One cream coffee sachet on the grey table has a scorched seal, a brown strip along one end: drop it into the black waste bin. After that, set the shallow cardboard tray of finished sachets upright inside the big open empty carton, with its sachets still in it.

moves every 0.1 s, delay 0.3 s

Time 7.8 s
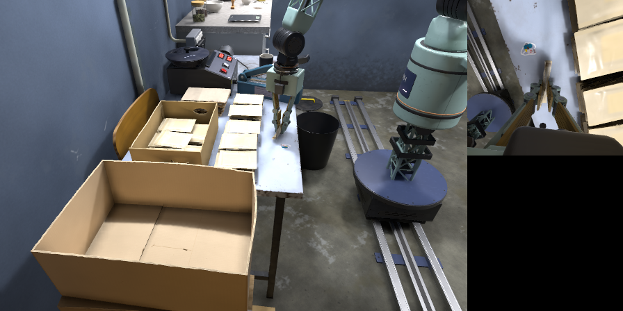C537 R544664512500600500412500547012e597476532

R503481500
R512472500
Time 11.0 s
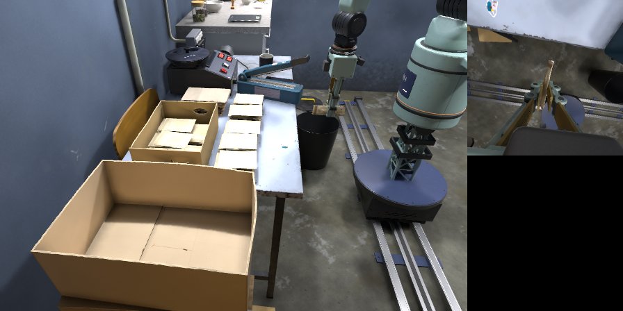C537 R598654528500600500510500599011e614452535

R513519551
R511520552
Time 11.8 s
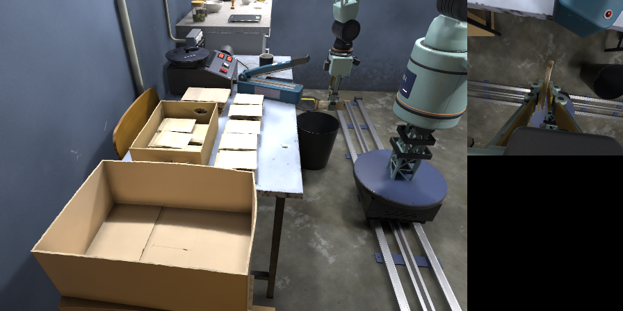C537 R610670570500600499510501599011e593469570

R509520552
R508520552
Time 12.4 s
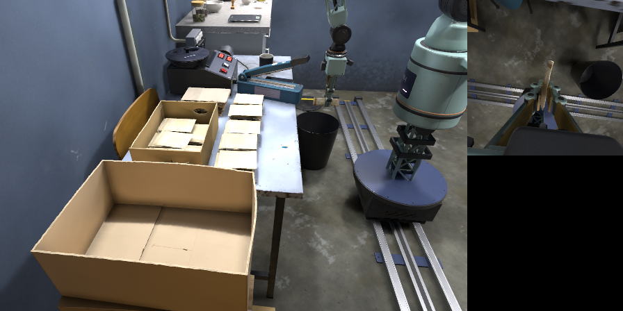C537 R616683603500600498511501599011e585484611

R509522551
R509524551
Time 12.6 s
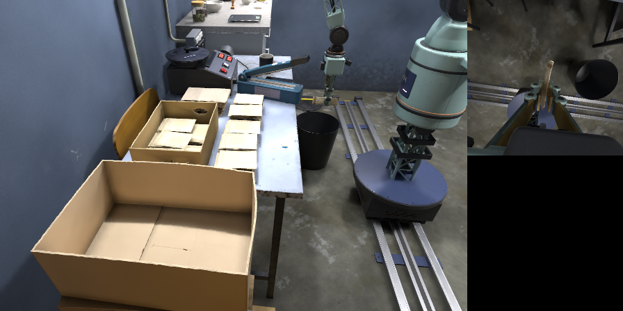C537 R618687614500600498511502599011e586489626

R509525550
R510526549
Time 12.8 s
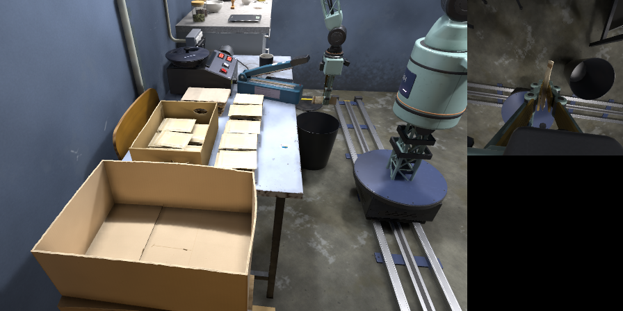C537 R620692625500600498510501599011e589494639

R510527548
R510530547
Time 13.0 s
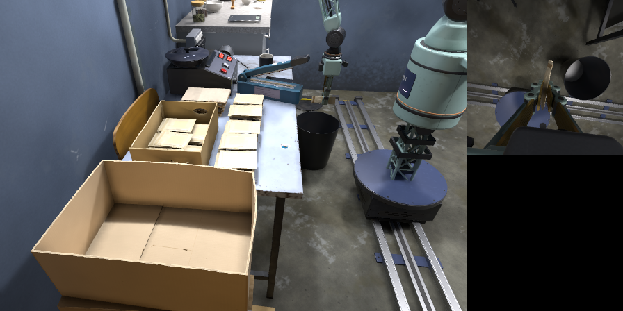C537 R622697636500600498511502599011e593499653

R509531546
R510533545
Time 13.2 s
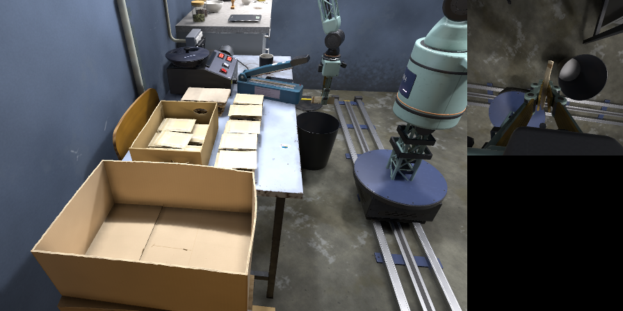C537 R625703646500600498511502599011e597505665

R511535543
R511537542
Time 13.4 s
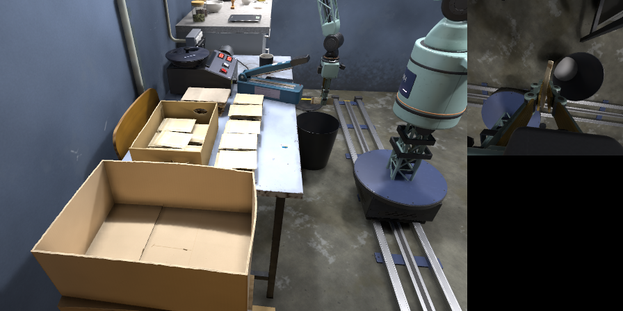C537 R627709655500600499510501599011e602511675

R511539539
R511541537
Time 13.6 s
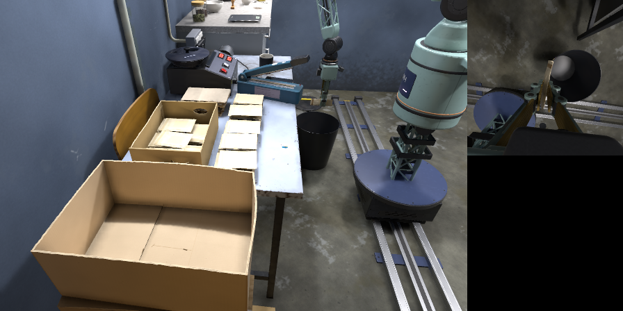C537 R630717665500600499511501599011e607518685

R511542536
R511541536
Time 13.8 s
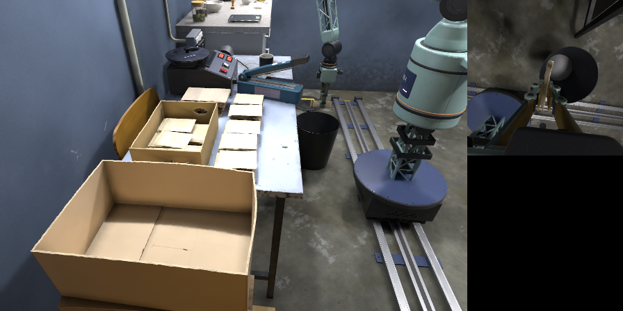C537 R632725673500600499511501599011e612525693

R511540534
R510537531
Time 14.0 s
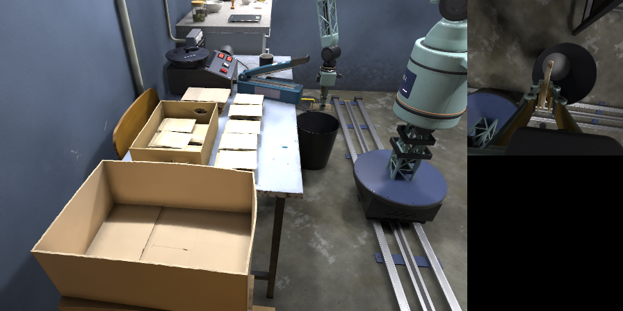C537 R635734680501600499511501599011e617534700

R507529524
R504519517
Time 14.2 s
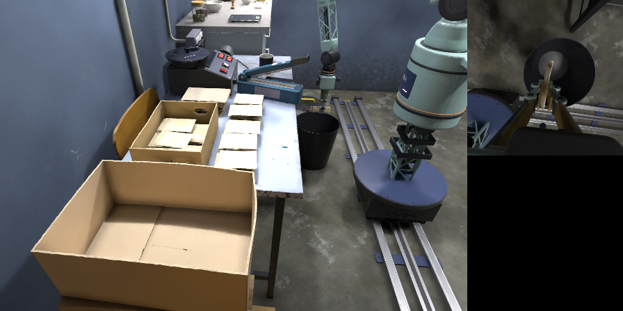C537 R637742688501600499511501599011e622542706

R501509509
hold
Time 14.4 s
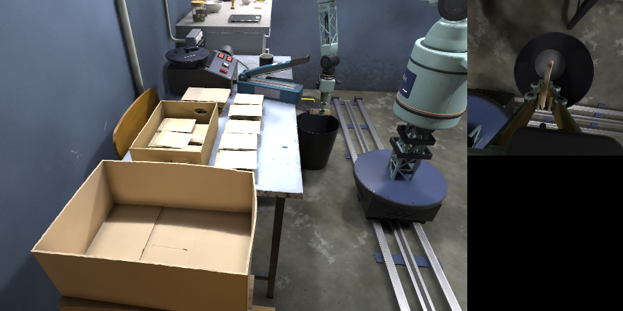C537 R639749693501600499511501599011e626548710

hold
hold
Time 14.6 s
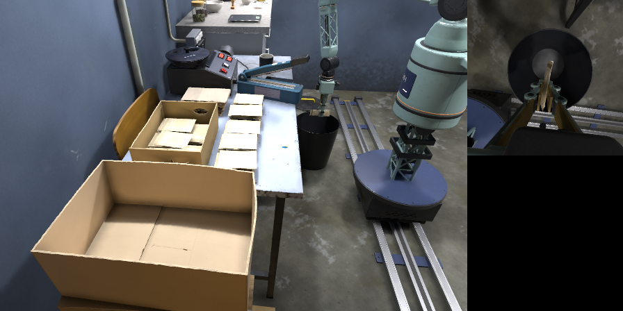C537 R640752695500600499511501599011e628551712

R500500500500500500532
hold
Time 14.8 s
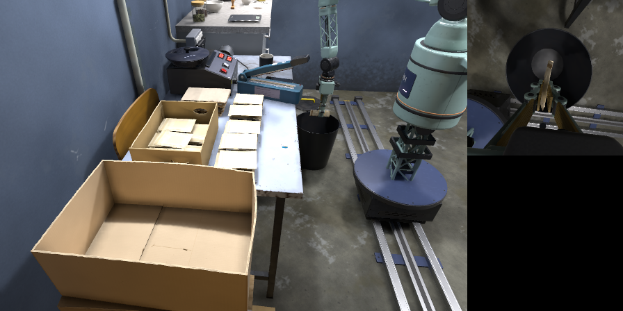C537 R640752695500600500511500599011e627551711

hold
hold
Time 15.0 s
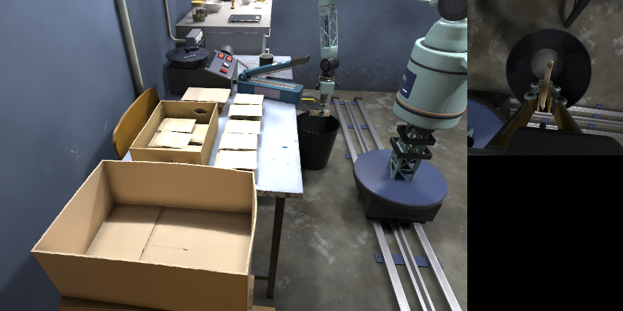C537 R640752695500600500510500599013e627551711

hold
hold
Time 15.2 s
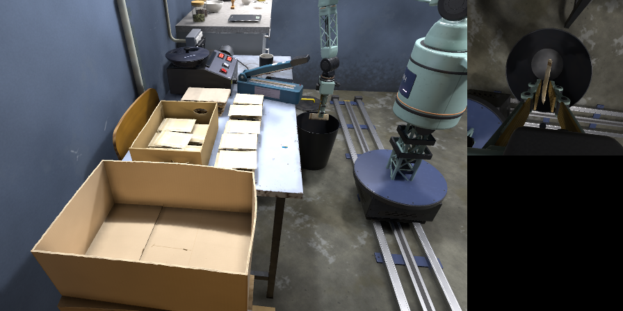C537 R640752695500600500510500599037e627551711

R500499500500501500540
R499490500500503500540
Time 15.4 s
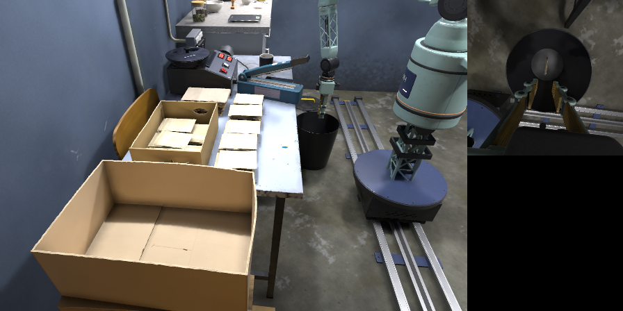C537 R640752695500600500511500599044e627551711

R499479500500505500540
R499465499500508500540
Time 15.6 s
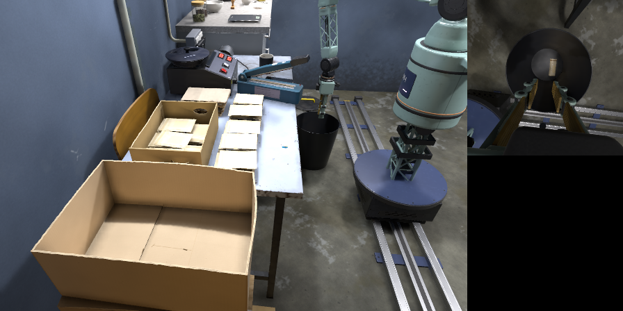C537 R640751695500600500511500599044e627551711

R499456498500511500540
R499449498499512500527
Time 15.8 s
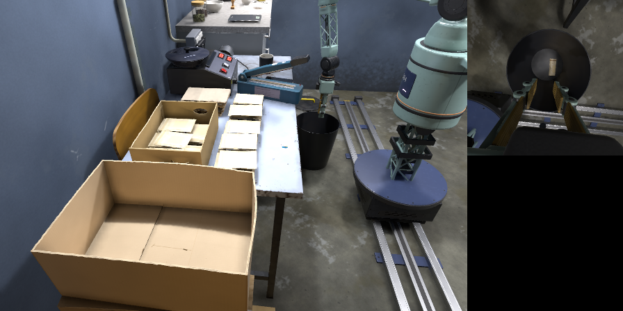C537 R639747695500600500515500599062e627546711

R498446498499513500500
R498445498499513499500
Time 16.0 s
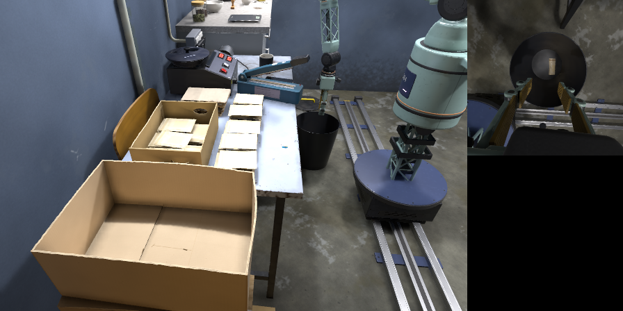C537 R639738695500600501522499597091e628537710

R498446498499513499500
R498446498499513499500
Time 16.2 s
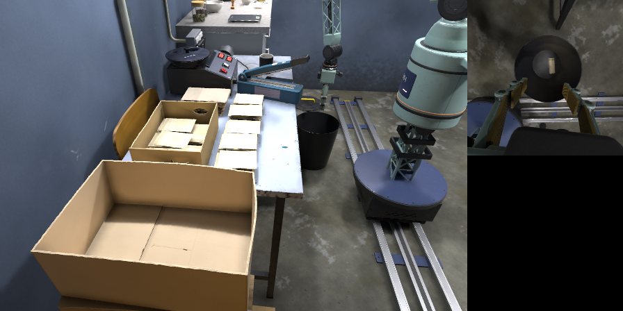C537 R639727695499600501531499595104e629525708

R498446498499513499500
R498445497498513499500
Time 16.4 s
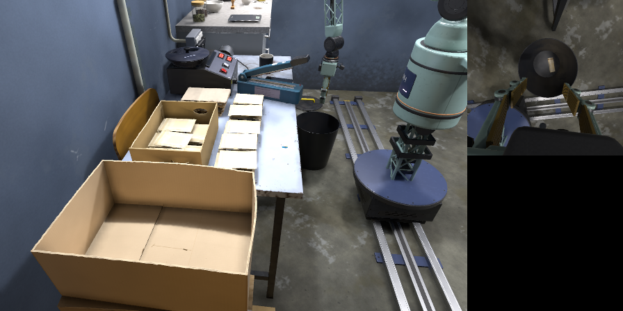C537 R638715694499600501540499591104e630513705

R498445498498513500500
R497446498499513500500
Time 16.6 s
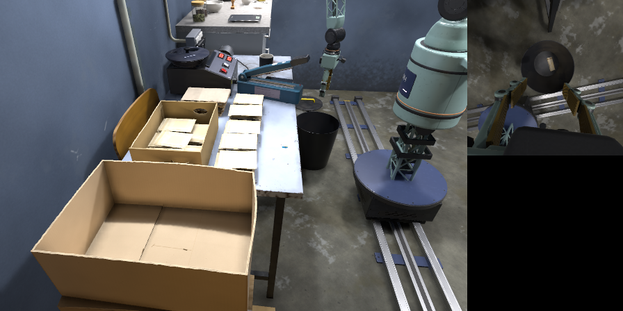C537 R638703694500600501549499587104e632501701

R496446497499514499500
R494446496499514499500
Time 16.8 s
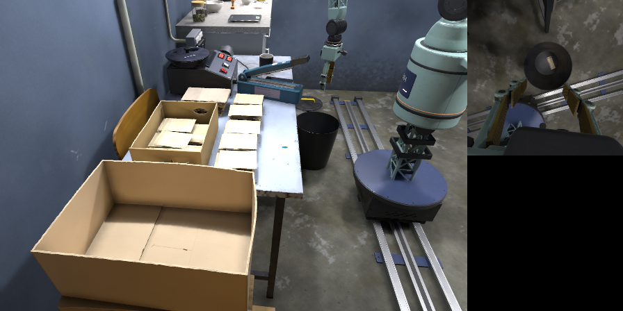C537 R638692693499600501557500582104e635489696

R493446496498514499500
R490447496498514499500
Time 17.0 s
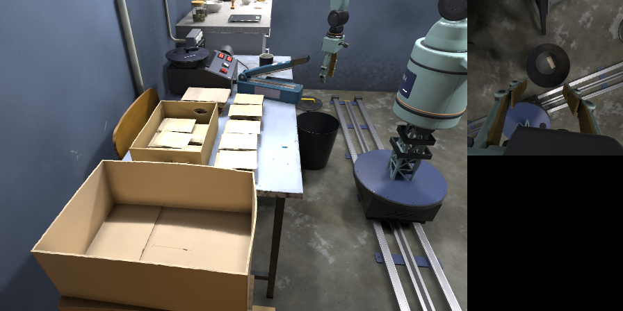C537 R637680693499600501566500575104e638478691

R488447495499515499500
R486447494499515499500
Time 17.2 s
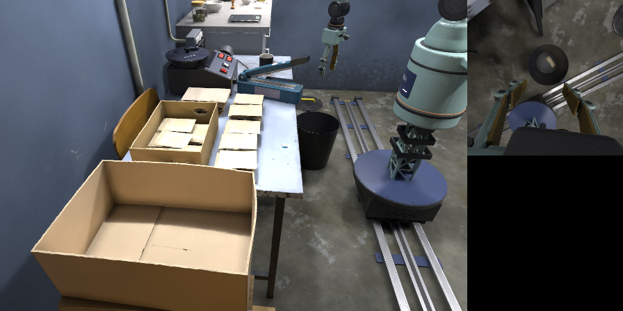C537 R636669691499600501573500568104e642466684

R484448493499514499500
R481450492499513500500
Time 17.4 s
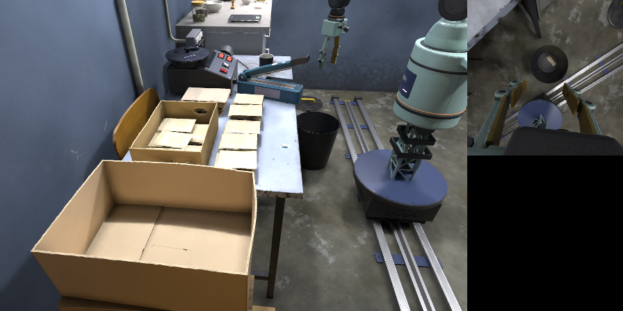C537 R634660691499600501579500562104e644461680

R478451491499513500500
R475452490499513500500
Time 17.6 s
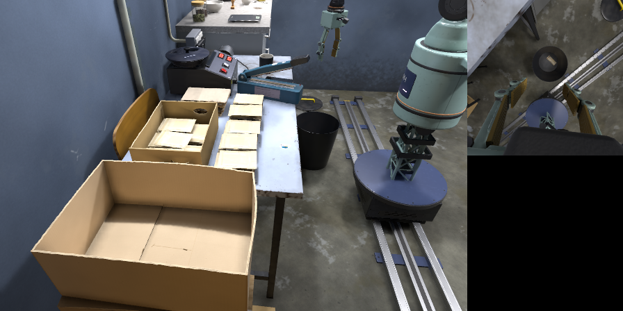C537 R630646689500600501586500551104e648447668

R472453489499512500500
R469456487499512500500
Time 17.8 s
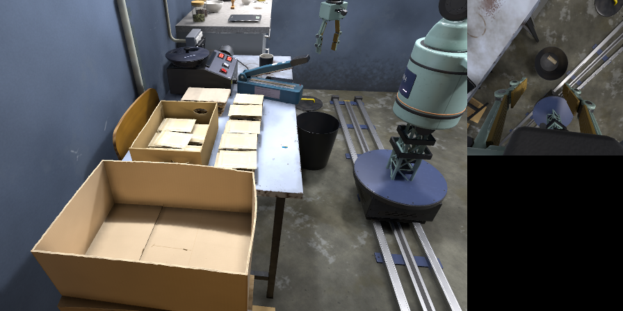C537 R626636687500600501591500542104e652439659

R466458487498512500500
R465460486498513500500
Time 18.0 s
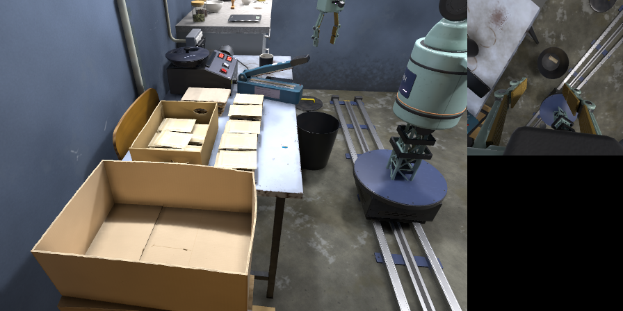C537 R620626685500600501594500533104e654433651

R464461486499513500500
R462462485499513501500
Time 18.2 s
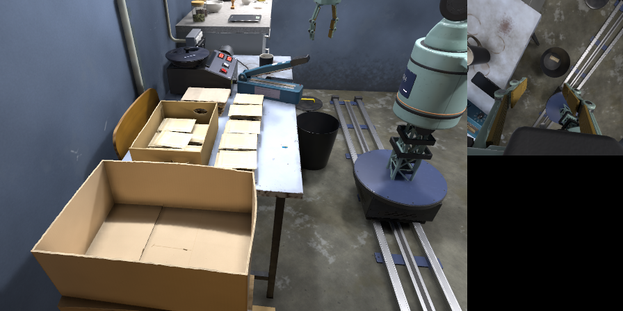C537 R613617682500600501597500525104e656428644

R462463485499512501500
R464464486499512501500
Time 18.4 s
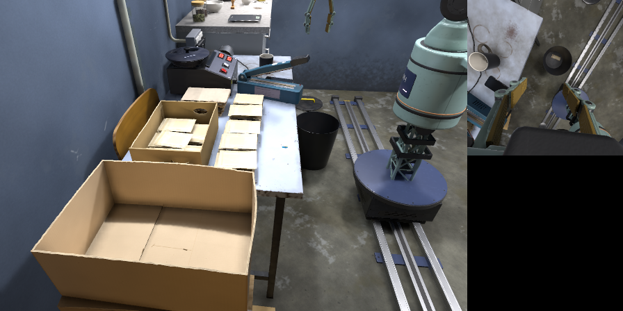C537 R606608679501600501599499515104e656425637

R467467487499511501500
R475474490498509501500
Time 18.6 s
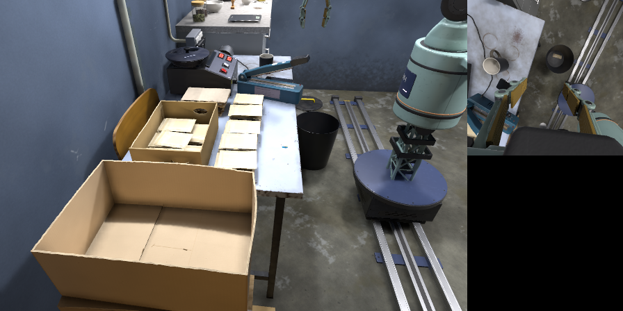C537 R598600676500600501600500506104e657423632

R483483493498506501500
R491492497
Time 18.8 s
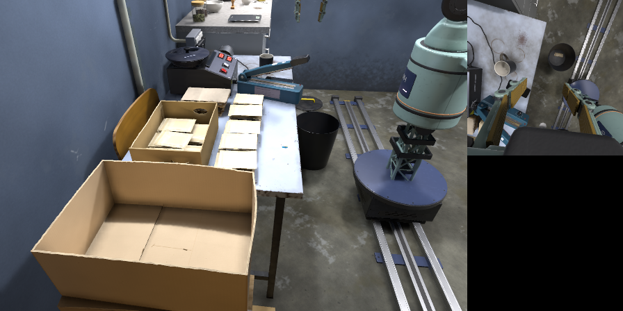C537 R591593673500600501600500497104e657421628

hold
R499500501
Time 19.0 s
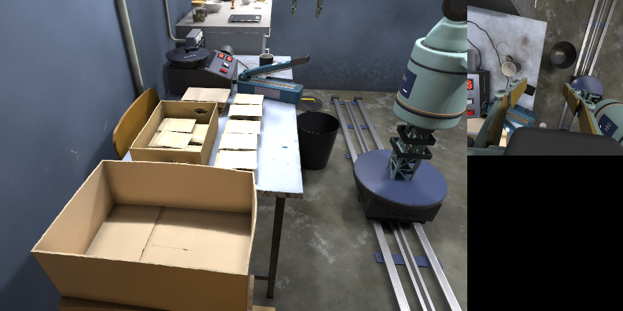C537 R588589671500600501600500492104e657420626

R499500501500500500500
hold
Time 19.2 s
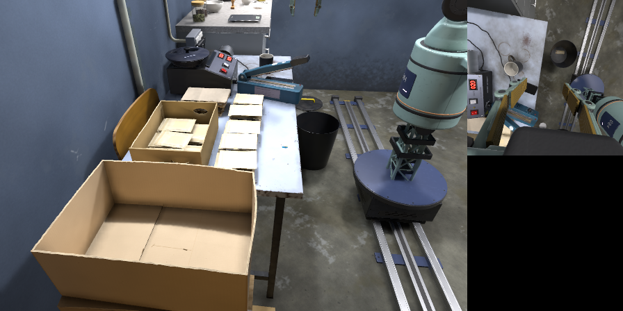C537 R587588671500600500600500492104e657420626

hold
hold
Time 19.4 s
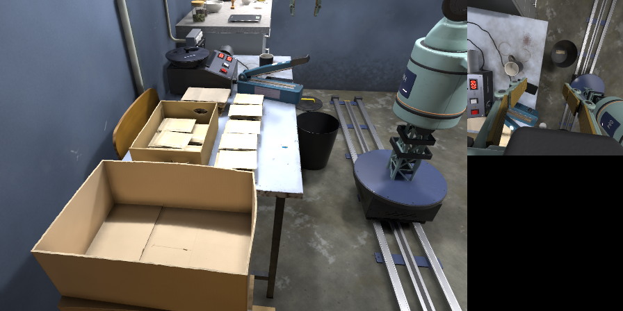C537 R587588671500600500600500492104e657421626

B500504500
B500511500
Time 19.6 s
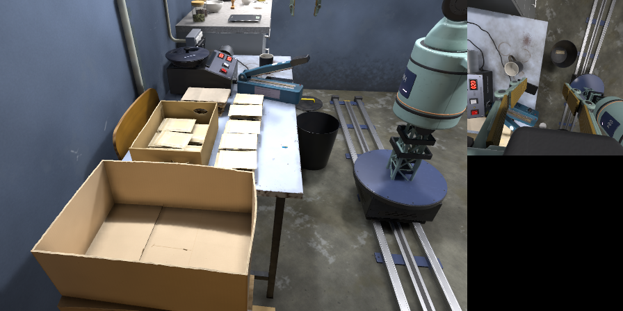C537 R587588671500600500600500492104e657421626

R500500499 B500519500
B500527500
B500535500
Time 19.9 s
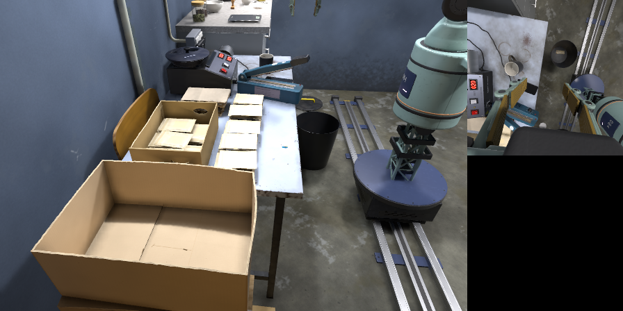C537 R587588670500600500600500492104e657421624

B500542500
B500548500
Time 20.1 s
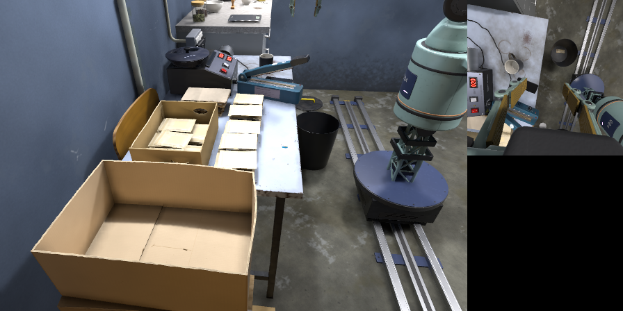C537 R586588666500600500600500492104e656421619

B500553500
B500558499
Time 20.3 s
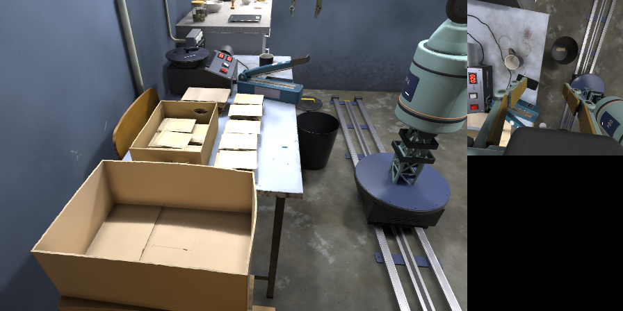C537 R585588658500600500600500492104e655421610

B500563499
B500566500
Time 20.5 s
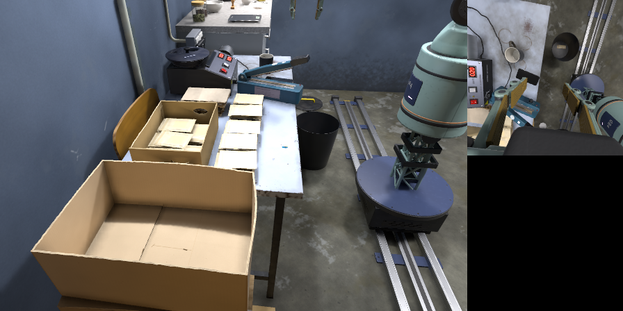C537 R584588647500600500600500492104e654421599

B500567500
B500568500
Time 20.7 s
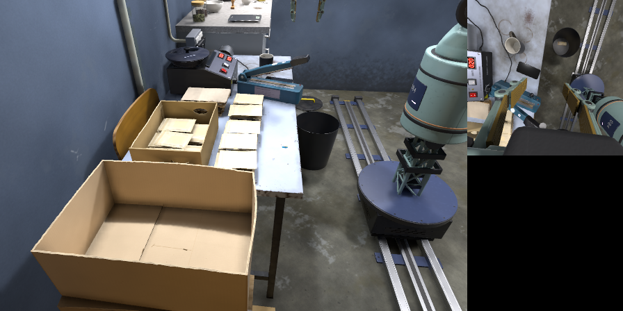C537 R583588635500600500600500491104e653421586

B500569500
B500568500
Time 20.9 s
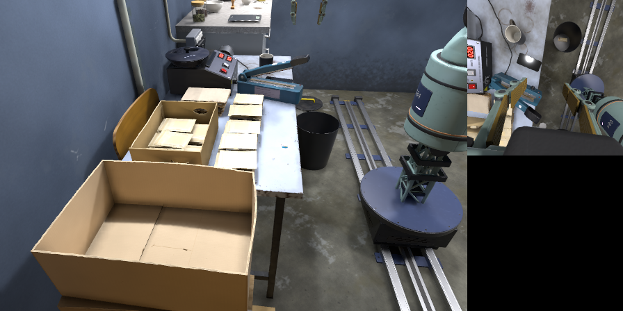C537 R581588621500600500600500492104e651421572

B500566499
B500563499
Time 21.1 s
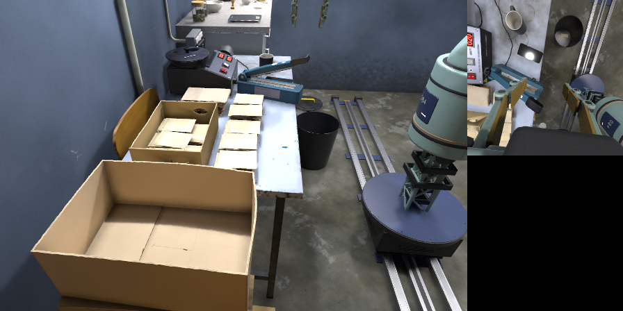C537 R580588606500600500600500491104e650421557

B500560500
B499556500
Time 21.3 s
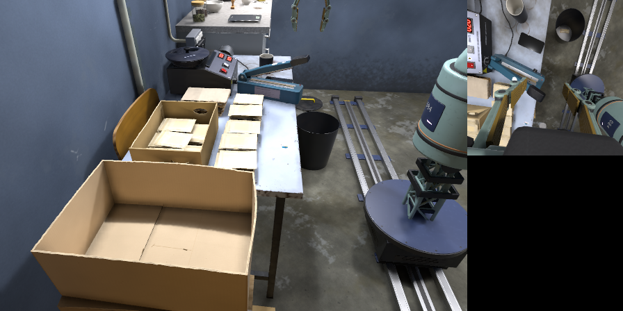C537 R578588592500600500600500491104e648421543

B499550500
B500544500
